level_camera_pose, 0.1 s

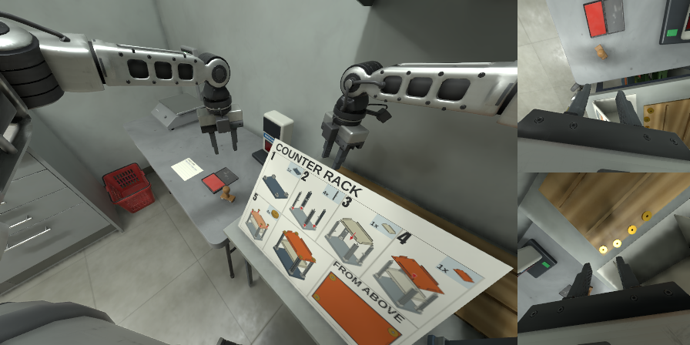R 207 316 382, 0 100 0, 25 0 -97, 44. L -101 311 432, 0 100 0, 95 0 32, 46. Base. Camera 510, 0 69 72, 100 0 0
R552579345500600500525500403044 L475578358500600500595500532046 B500500500

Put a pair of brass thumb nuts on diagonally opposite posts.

R552591343500600500524500403044
